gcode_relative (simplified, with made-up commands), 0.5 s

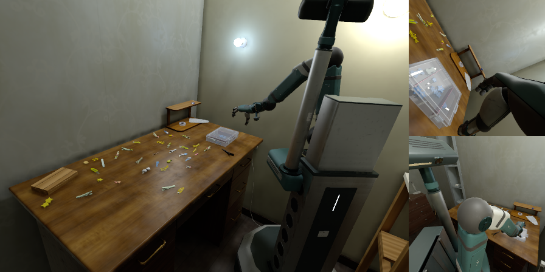R 462 275 893, 47 4 -88, 56 76 33, 80, tips 15 -1 124, 21 94 125, 4 95 125. Base. Camera -823 637 1342, 91 -10 -41, -8 -99 8

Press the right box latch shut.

M2
